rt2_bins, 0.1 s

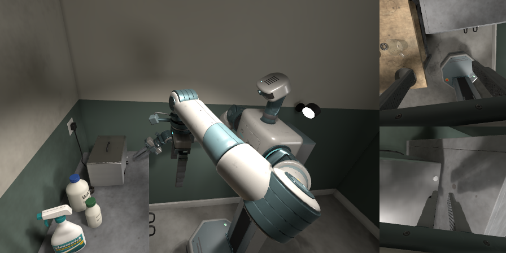R 674 -348 47, 78 4 -63, -63 0 -78, 22. L 499 180 438, 0 0 -100, 0 -100 0, 128. Camera 601 663 906, -22 -83 -50, -97 19 12

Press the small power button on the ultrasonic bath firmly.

0 128 126 128 127 129 127 211 128 128 128 128 128 128 0
